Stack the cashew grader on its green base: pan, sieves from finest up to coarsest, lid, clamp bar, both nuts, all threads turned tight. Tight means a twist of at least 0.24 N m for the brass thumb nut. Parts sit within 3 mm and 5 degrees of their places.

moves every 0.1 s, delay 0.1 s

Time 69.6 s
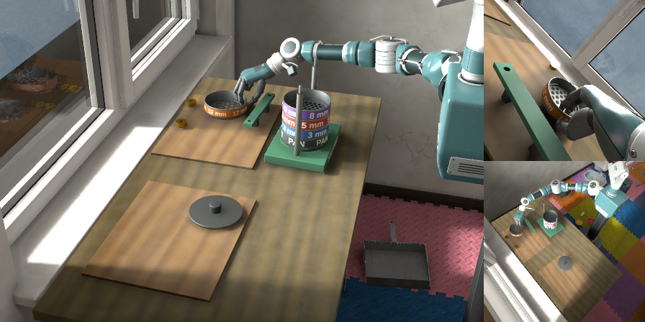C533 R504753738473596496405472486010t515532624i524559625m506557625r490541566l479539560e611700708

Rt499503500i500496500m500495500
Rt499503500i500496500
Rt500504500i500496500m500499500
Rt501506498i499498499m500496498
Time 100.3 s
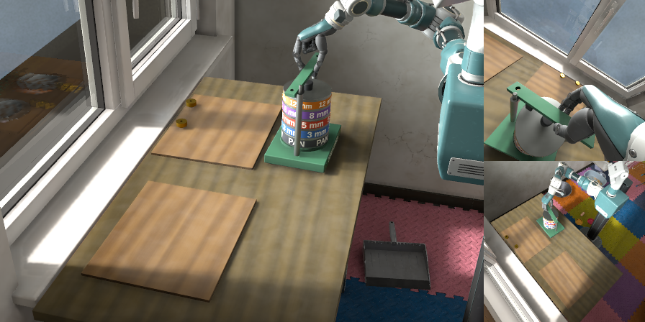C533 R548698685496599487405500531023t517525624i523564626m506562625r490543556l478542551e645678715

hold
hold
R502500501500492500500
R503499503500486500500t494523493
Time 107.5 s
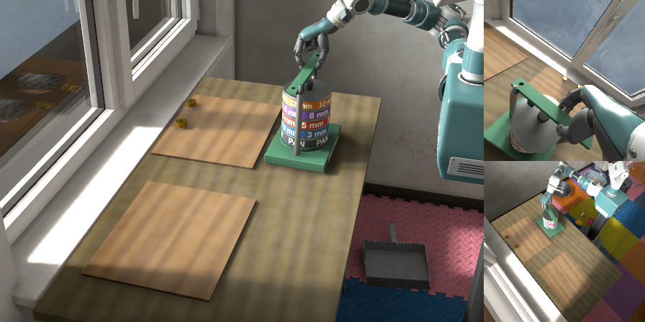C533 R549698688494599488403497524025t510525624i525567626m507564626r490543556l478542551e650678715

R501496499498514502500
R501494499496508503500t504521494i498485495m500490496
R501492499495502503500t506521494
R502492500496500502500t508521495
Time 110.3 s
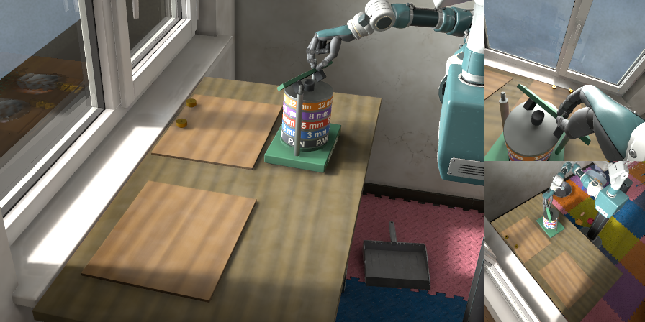C533 R554700691464591477412476542000t518539622i523553624m507555624r490543556l478542551e673678708

Rt499488501
Rt498485501m500500501
Rt499487502
R500503498500500500500t500501500
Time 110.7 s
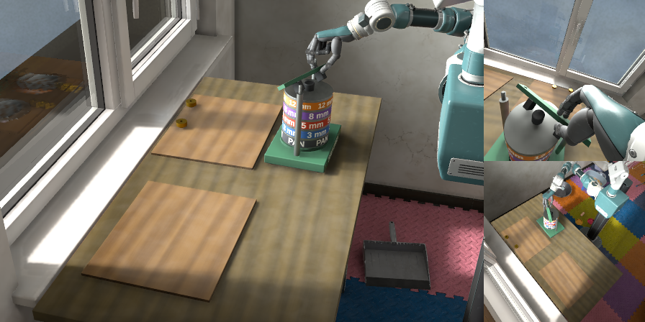C533 R554701691465591477412477542016t517523623i523553624m507556624r490543556l478542551e673678708

Rt501509500
Rt501510499
Rt500506499
Rt500504499
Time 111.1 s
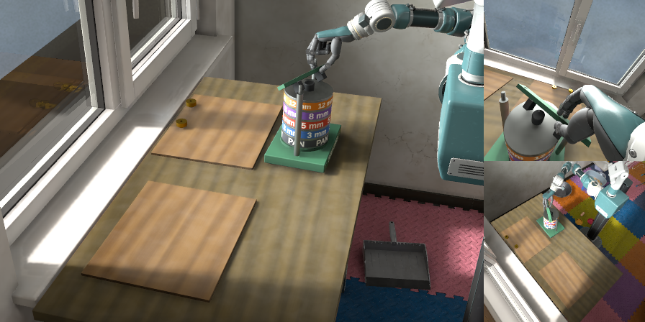C533 R554701691464590477412476542011t518528623i523553624m507556624r490543556l478542551e673678708

Rt501506499
Rt501507498
Rt501508498m500498499
hold
R501502497t500505499
R502501495t499502500
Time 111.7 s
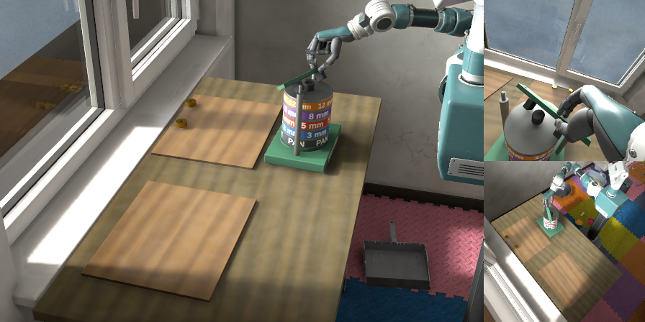C533 R554701691464590477412476542006t520534622i524553624m507556625r490543556l478542551e673678708

R504501494
R505500493t498496501
R506500493t498493501
R507500492t498491501
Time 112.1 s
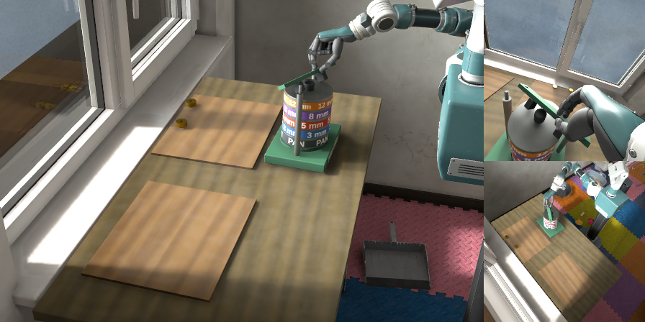C533 R555700689464590477412476542006t519533622i523553624m507556624r490543556l478542551e674678708

R507501492t499496500
R506502493t500502500
R504503495t501505499
hold
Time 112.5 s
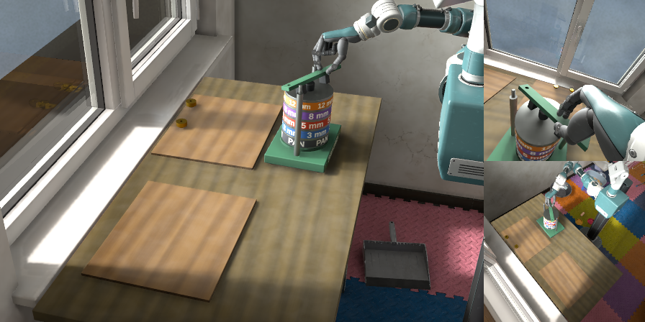C533 R558700687464590477412476542011t518527623i523552624m507554623r490543556l478542551e676678707

hold
R500501499500500500500t500501500
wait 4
Rt498500501i500505501m500507501r500498505l501498504
Rt497495502i501516502m499516502r500497510l501497509
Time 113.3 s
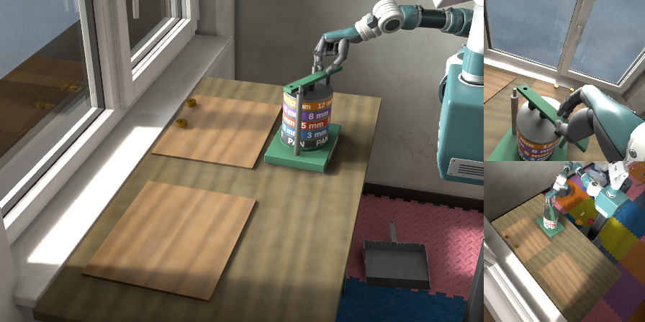C533 R559700686464590477412476542007t518531623i523552624m507554624r490543556l478542551e677678706

R500500499500500501500t497489501i500521501m499524501
Rt497481501i500521500m499521500
Rt498480500i500515500l500500501
R500499498t500490500i500509500m500504500
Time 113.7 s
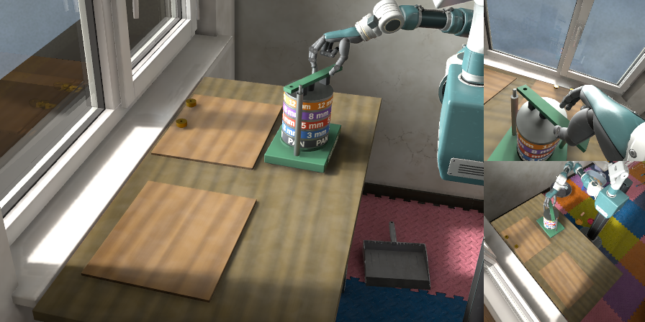C533 R559700686463590477413475542046t515517624i523576625m506580625r490540566l479539560e677678706

R499495498501501498500t500498500
R499492498501502497500
R497491497503505494500
R496492495504509492500t500501500
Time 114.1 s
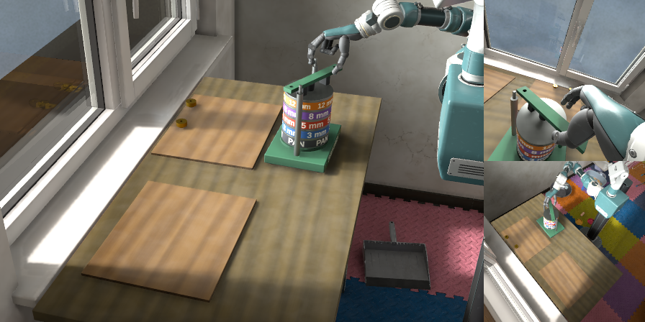C533 R559697686466591478413478544055t515511624i524582625m506581625r490540566l479539560e675678707

R492493492505512489500
R490494491506513487500
R488495490506513486500
R487497489505513486500
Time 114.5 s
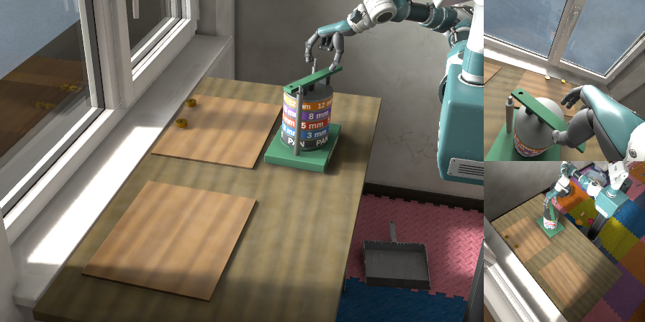C533 R556695684478597490418487556055t515512624i524582625m506581625r490540566l479539560e659678713

R488499489505513486500
R489499490504512487500
R492500492503508489500
R495500494502505493500
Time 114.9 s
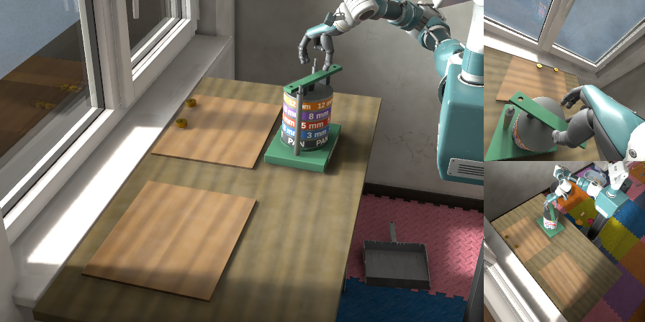C533 R552694681496600498428498569054t515512624i524582625m506581625r490540566l479539560e632678715

hold
R500501498501501499500
hold
hold
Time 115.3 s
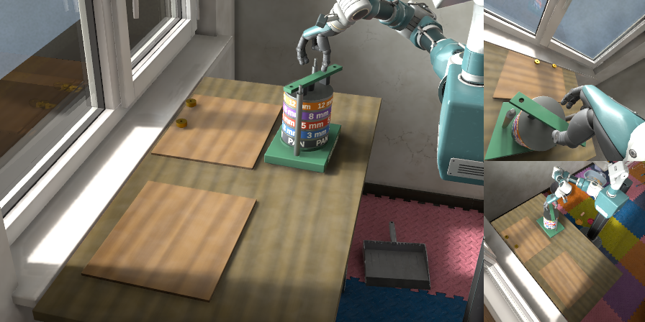C533 R551694680500600500430500572054t515512624i524582625m506581625r490540566l479539560e625677714

R501504499t500503500i500497500m500498500
R501509499t500505500i500495500m500496500
R501517499t500505500i500495500m500496500
R501521498t500504500i500495500m500496500
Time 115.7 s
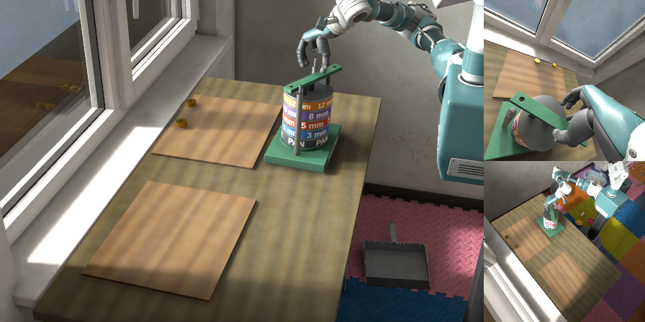C533 R551696680500600500430500572048t515515624i524578625m506579625r490540566l479539560e625677714

R501518499t500504500i500495500m500496500
R501513499t500504500i500495500m500496500
Rt500504500i500496500m500496500
Rt500504500i500496500m500496500
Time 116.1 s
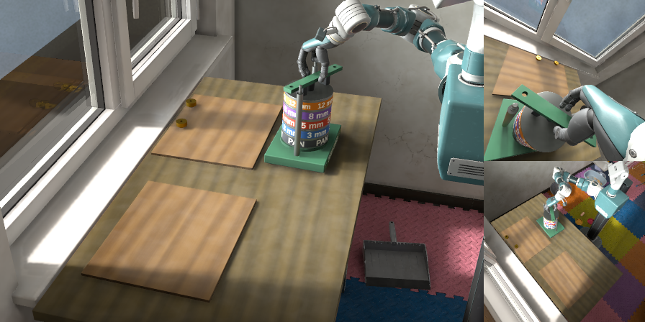C533 R551703680500600500430500572038t515520624i523572625m506574625r490540566l479539560e628680714

Rt500504500i500496500m500496500
Rt500504500i500496500m500496500
Rt500504500i500496500m501496500
Rt500499500i500496500m501496500
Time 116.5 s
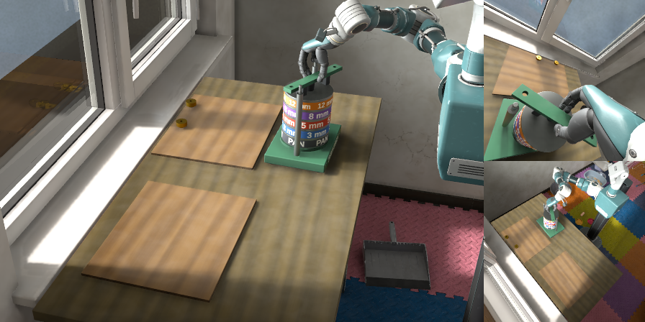C533 R551703680500600500430500572029t515524624i523567625m506569625r490540566l479539560e628680715

Ri500496500m500496500
Rt500499500i500501500m500496500
Rm500496500
Rt500503500i500499500m500501500
Rt501510498i500494499m500497499r500500499l500500499
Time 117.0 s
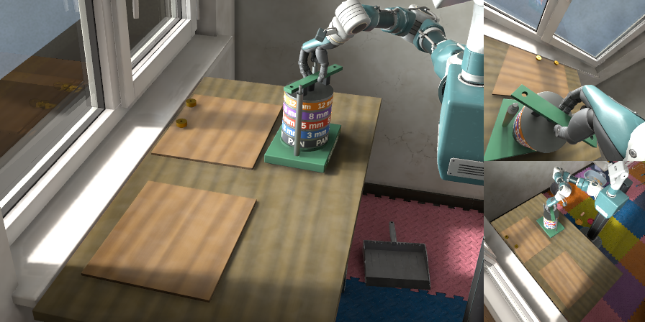C533 R551703680500600500430500572028t515522625i524566625m507564625r490540566l479539560e628680715

Rt501517496i499491498m499494497r500500497l500500497
Rt502520494i499490497m499490496l501500497
Rr500500497
Rt502519495i498489497r500500497l501501498
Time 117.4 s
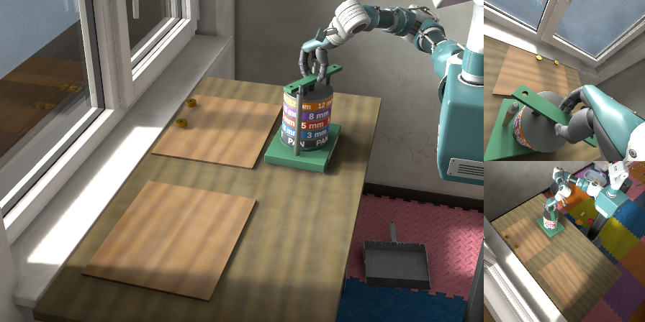C533 R551703680500600500430500572023t515525624i524564625m506564625r490540563l479539557e628680715

Rl500500498
Rr500500497l500500498
Rl500500498
Ri499490497r500501497l500501498
hold
Rt501520495r500501498l500501498
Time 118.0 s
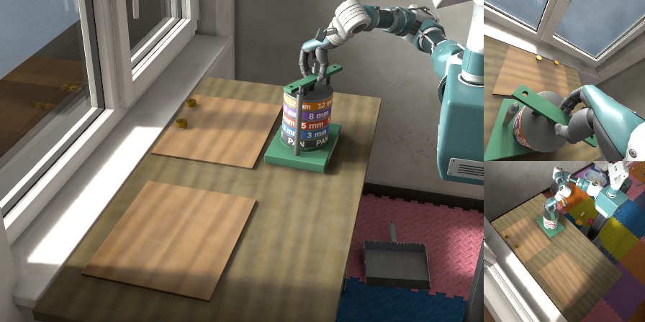C533 R551703680500600500430500572023t515525624i523563625m506564625r490540558l478540553e628680715

hold
R500501499
R500501500r500501499l500501499
R499501501
R498501503
R497501504r499502499
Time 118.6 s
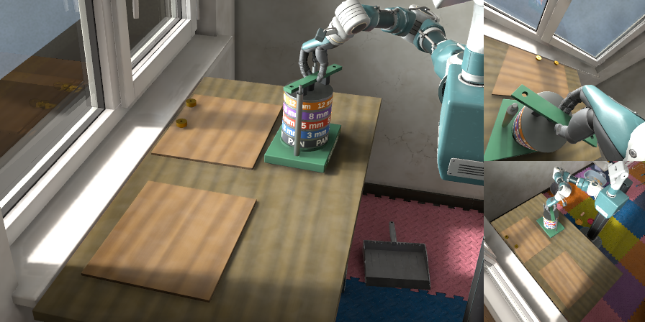C533 R551703680500600500430500572023t515525624i524563625m506564625r490542556l478542551e628680715

R498501504
R499501502
hold
hold
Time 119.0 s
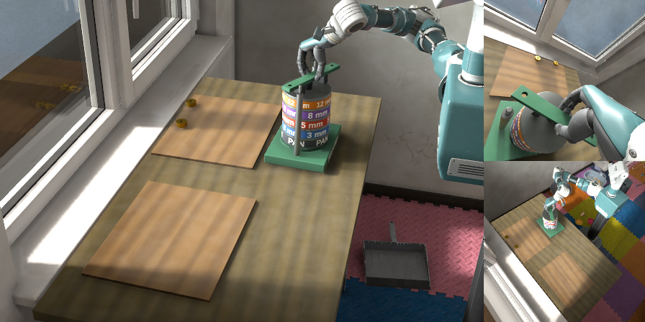C533 R550703682500600500430500572023t514525624i524563625m506564625r489543556l478542551e628680715

hold
R501501497
R502501496
R501501496
R501500497
R501496498
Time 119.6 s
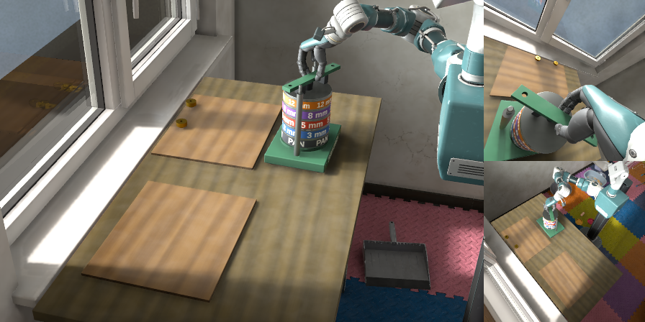C533 R550703682500600500430500572023t514525624i524563625m506564625r489543556l478542551e628680715

R501491498
R500484498e498493500
R500481498500499501500e498490499
R499482499500495500500e501492500
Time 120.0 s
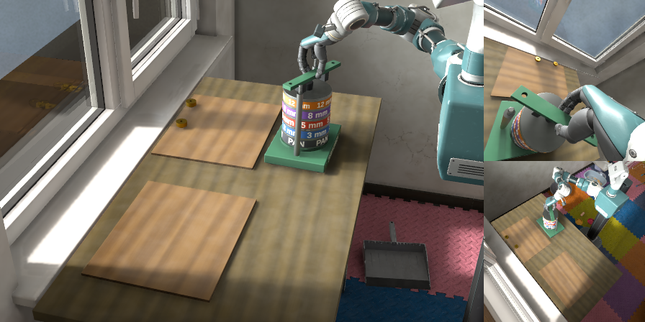C533 R550700681500600500430500572023t514525624i524563625m506564625r489543556l478542551e627679714

R498486499500490500500e503497500
R497490498500485500500
R497495497500483501500
R497498497500482501500
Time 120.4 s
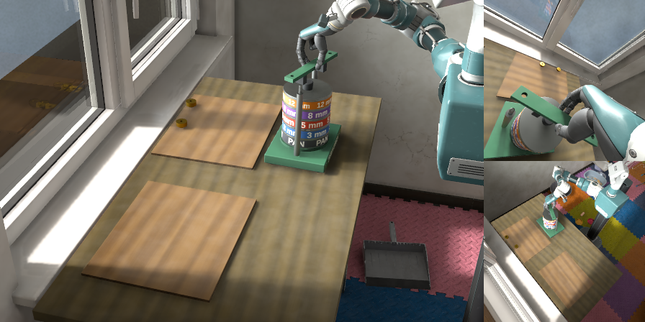C533 R549694681500600500422500562023t514525624i524563625m506564625r489543556l478542551e628677714

R497499497500482501500
R497500497500482500500
R497500497500485500500
R499500498500491500500
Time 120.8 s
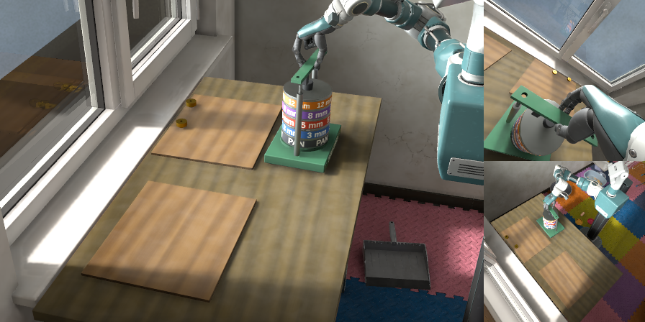C533 R547693680500600500408500540023t514525624i524563625m506564625r489543556l478542551e632678715

R500499499
R501499499500499501500
hold
hold
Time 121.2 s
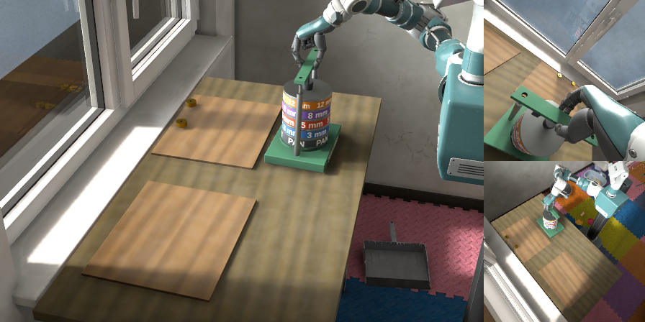C533 R547693680500600500405500532023t514525624i524563625m506564625r489543556l478542551e634678715

R500503499499500500500
R500507499498500500500t503520494i498489496m500491497
R501508499
R501506498
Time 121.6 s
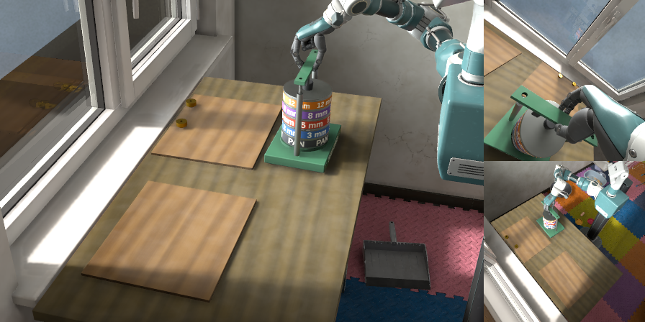C533 R547695680499600498405500532023t514525624i523563625m506564625r489543556l478542551e635679715

R501505498
R501504499
R501504499
R500504499
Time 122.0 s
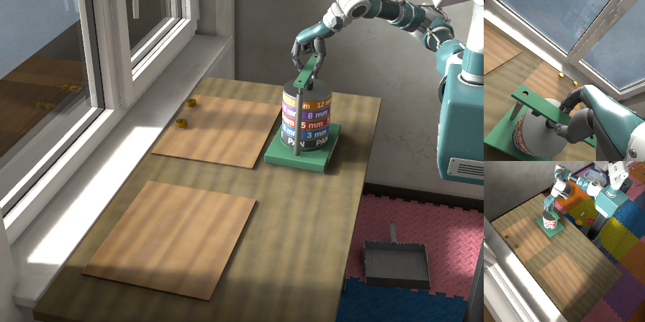C533 R547697680499600498405500532023t515525624i523563625m506564625r489543556l478542551e636679715

hold
hold
hold
R501502498
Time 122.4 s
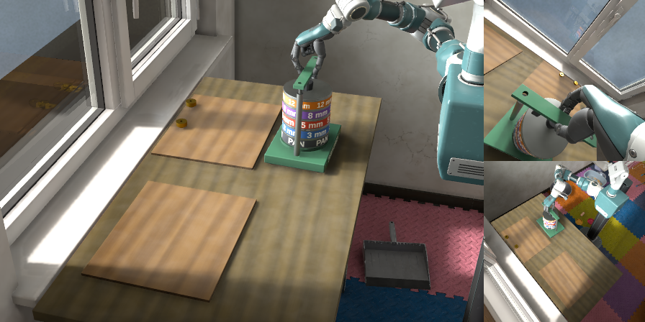C533 R547698680499600498405500532023t515525624i523563625m506564625r489543556l478542551e636679715

R501505498
R501507499
R501507499
R501507499
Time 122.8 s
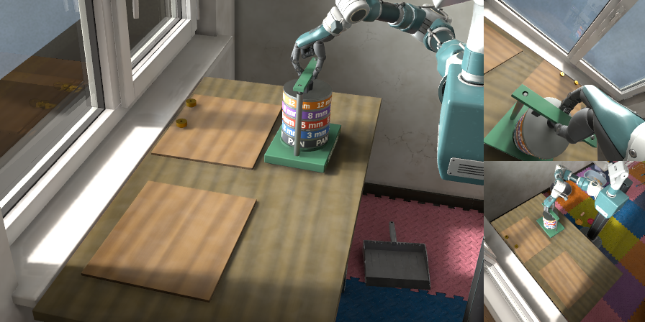C533 R547700680499600498405500532023t515525624i523563625m506564625r489543556l478542551e637680715

R501506498
hold
hold
hold
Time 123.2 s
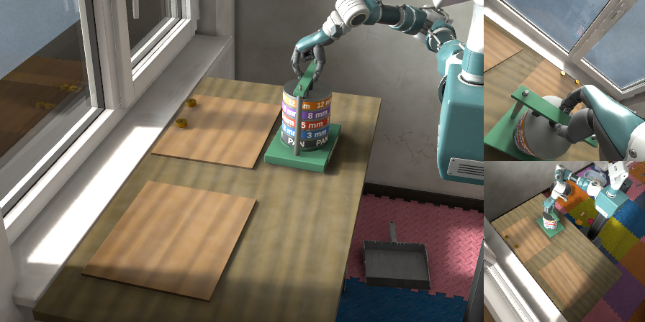C533 R547703680499600498405500532023t515525624i523563625m506564625r489543556l478542551e638680715

R500501499t501510498i500495499m500496499
R500500499500500501500t500499500i500499500m500499500
Ri500501500m500501500
Rt500499500i499502500m500502500
R501500499t500499500i500502500m500503500
R501499499t500498500i500503500m500503500
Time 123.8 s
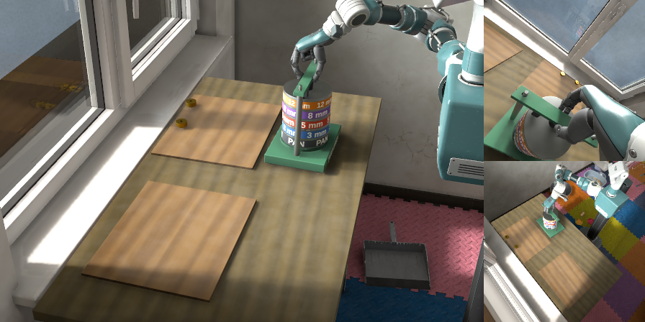C533 R547702680498600498405499532028t515523625i523565626m506565625r489543556l478542551e638680715

R501496499t500493500i500509500m500509500r500498504l501499503
R500492498500500499500t500488500i500514500m500514500l500499503
R500485498t500488500i500515500m500515500r500498507l501498506
R500479498t500493500r500500504l500499503
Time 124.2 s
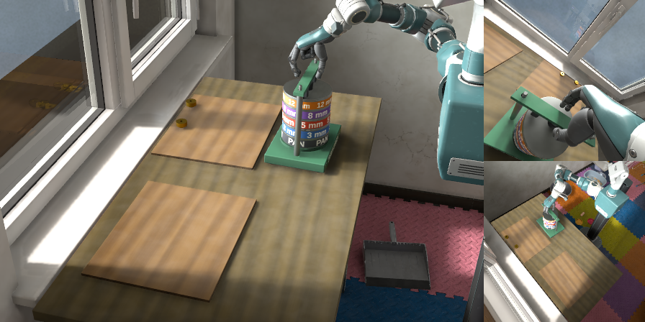C533 R547700680499600498405500532048t515514625i523577626m507577626r490541559l478541554e637680715

R501480499r500500504l500500503
R501487499l500500502
R500493499r500500502
Rr500500502l501500501
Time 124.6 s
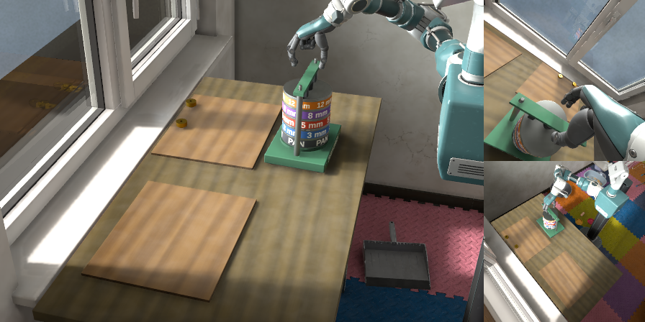C533 R547693680499600498405500532060t515509625i523584626m507584625r490541564l478540558e634679715

Rl501500501
Rr500499501
Rl500499501 B500499501
B503495508
B508486521
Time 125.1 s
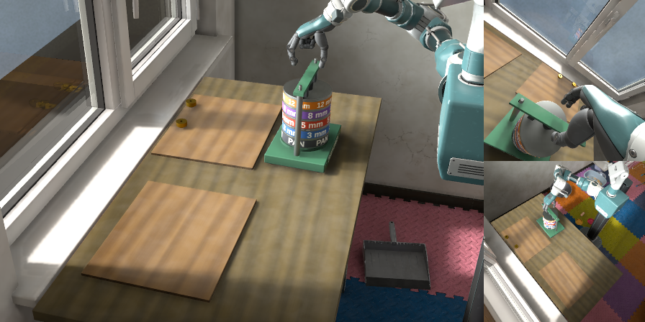C533 R547693680499600498405500532060t515509625i523584626m507584625r490540566l478540559e634679715

Rl501500500 B515475537
B520465550
B524459559
B526457563
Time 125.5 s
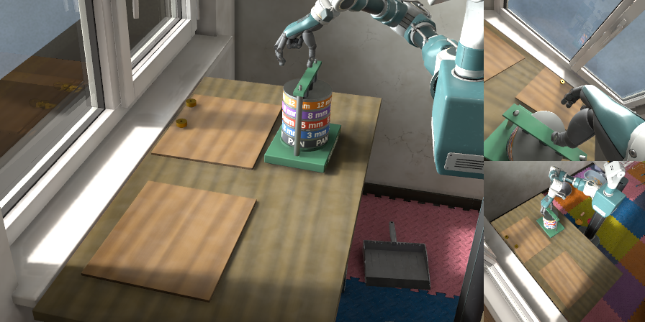C533 R536693681499600498403500523060t515509625i523584626m507584625r490540566l479539559e620679724

B526457564
B524459561
B521464553
B517472542
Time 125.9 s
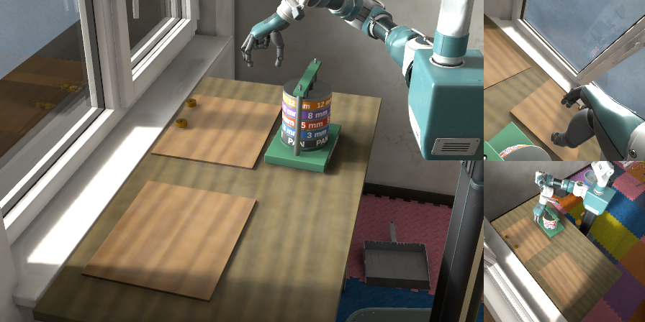C533 R514693680500600498400500505060t515509625i523584626m507584625r490540566l479539559e589679737

R502500498 B511482528
B505492513
hold
hold
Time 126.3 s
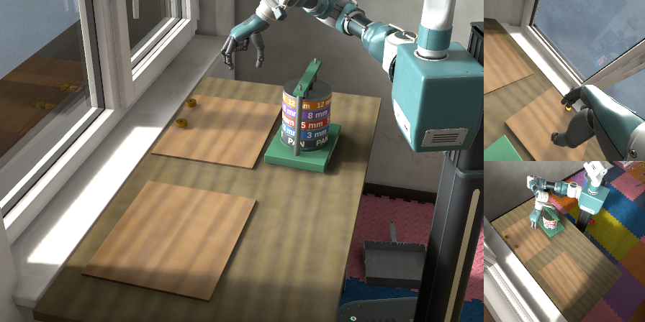C533 R503693677500600498400500495060t515509625i523584626m507584625r490540566l479539559e572678741

hold
hold
hold
hold
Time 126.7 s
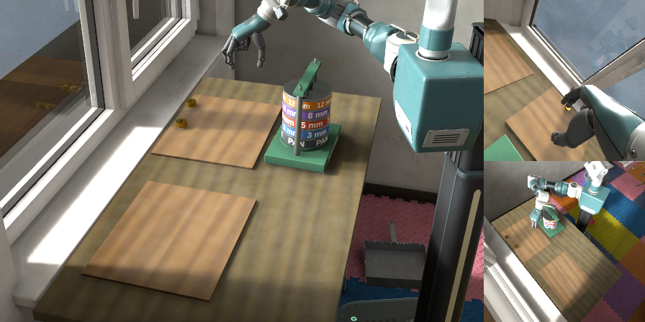C533 R504693677500600498400500496060t515509625i523584626m507584625r490540566l479539559e573679741

R498504504
R494509510500501500500
R487517520500503500500
R481522528501503500500
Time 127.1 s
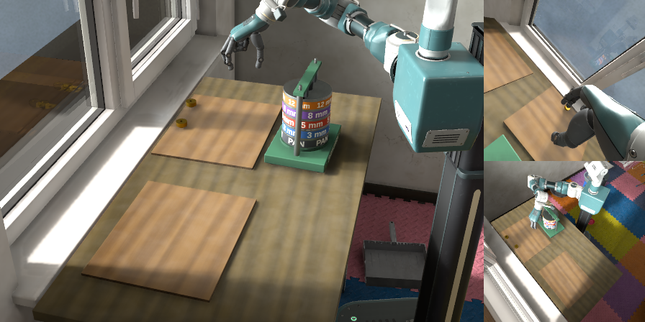C533 R502694680500600498400500496060t515509625i523584626m507584625r490540566l479539559e574679742

R477528533501503500500
R475530535501504501500
R474531536500504501500
R474530537501504501500
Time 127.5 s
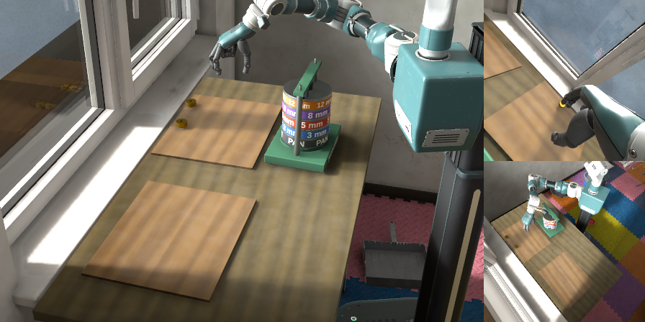C533 R493705692501600498400501501060t515509625i523584626m507584625r490540566l479539559e578681744

R475530537501504501500
R475530536501504501500
R476531536500504500500
R476531537501505500500
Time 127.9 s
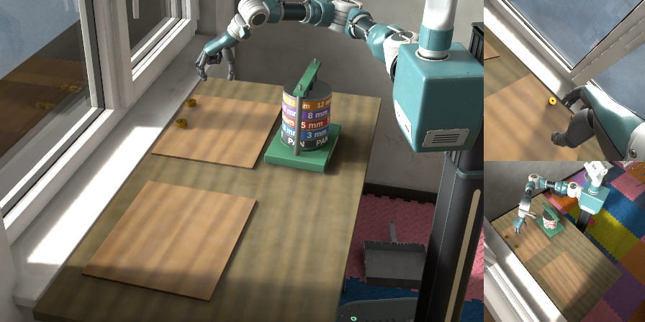C533 R481717708500600499400500507060t515509625i523584626m507584625r490540566l479539559e579684744

R476531538501505501500
R476531537501504501500
R477531537501504501500e486506494
R478530536501504501500
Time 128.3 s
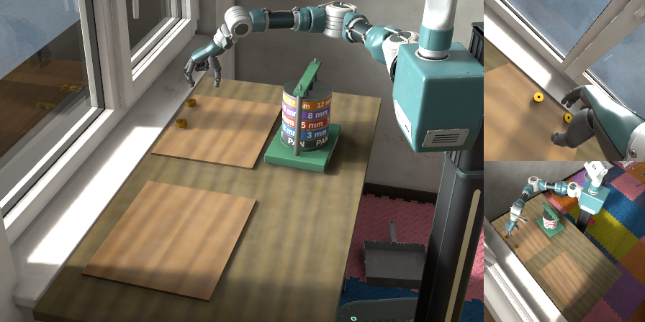C533 R471730724500600499401500513060t515509625i523584626m507584625r490540566l479539559e575687742

R479528535501504501500
R481527532501503500500
R486520524501503500500
R491512514
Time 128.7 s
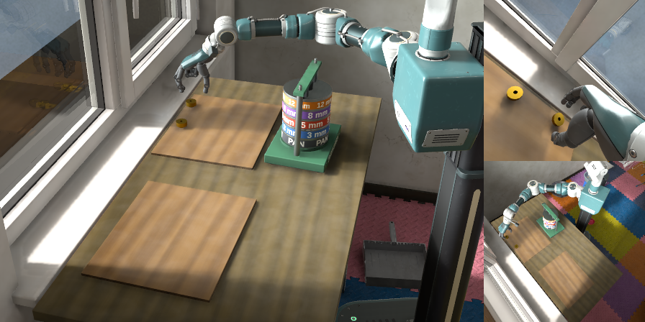C533 R462743739500600500402500518060t515509625i523584626m507584625r490540566l479539559e568691738

R496505506
hold
hold
hold
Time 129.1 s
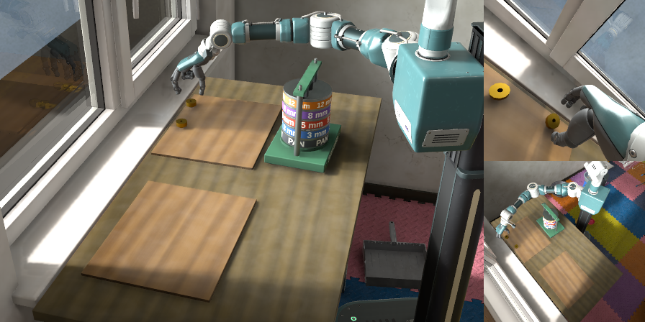C533 R459746743500600500402500520060t515509625i523584626m507584625r490540566l479539559e565692736

hold
R501504499t500502500i501498500m500497500
R501509498t500504500i501496500m500495500
R501516498499500501500i500495500m500495500
R501520498t500504500i500495500m500495500
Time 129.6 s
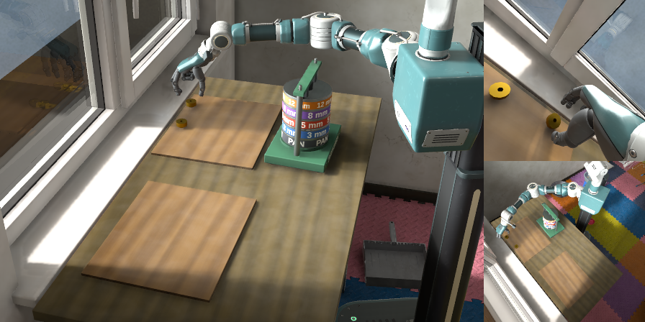C533 R459748743500600500402500520056t515511625i524582626m507582626r490540566l479539559e565693736

R502519499t500504500i500495500m500495500
R501513499t500504500i500495500m500495500
R501506499t500504500i500494500m500495500
Rt500504500i500494500m500495500
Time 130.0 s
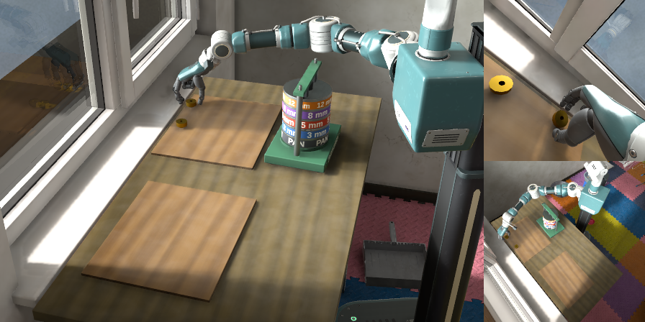C533 R459755743499600499402500520045t515515625i524576626m506575625r490540566l479539559e565696736

Rt500505500i500494500m500495500
Rt500505500i500494500m500495500
Rt500505500i500494500m500494500
Rt500505500i500494500m500494500
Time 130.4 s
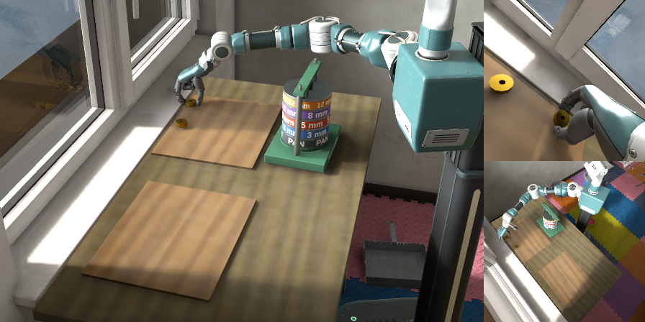C533 R459755743499600499402500520033t515521625i524568626m506569626r490540566l479539559e565696735

Rt500502499i500498499m500499499
Rt501511498i499496499m500497498r500500499l500500499
Rt501520495i499493497m499493496r500500497l500500497
Rt502524494i498490497m499490496l501500497
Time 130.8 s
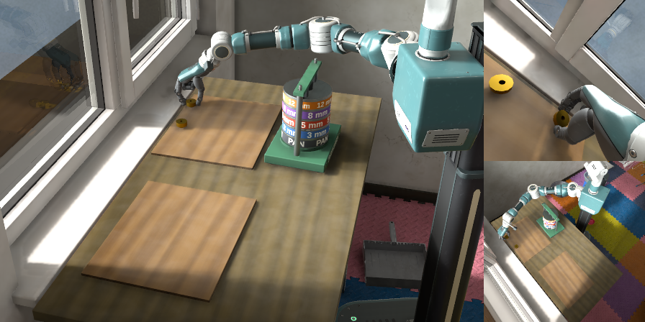C533 R459755743499600499402500520029t515522625i524565626m507567625r490540566l479539559e565696735

Rt502522494i498489497r500500497
Rt502522494i498488497m500489496r500500497l501501498
Rl500500498
Rr500500497l500500498
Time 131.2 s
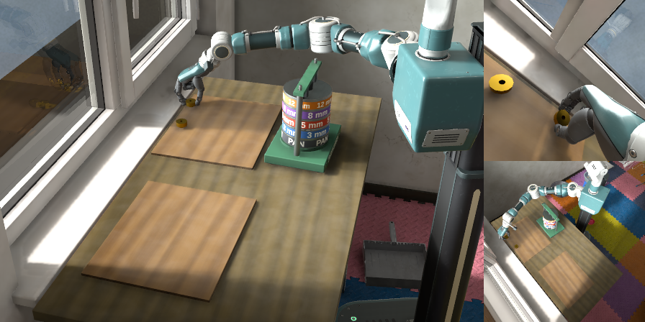C533 R459755743499600499402500520027t515524624i524565626m506566625r490540562l479539556e565696735

Rr500501497l500500498
R502499500
Rr500501498l500501498
hold
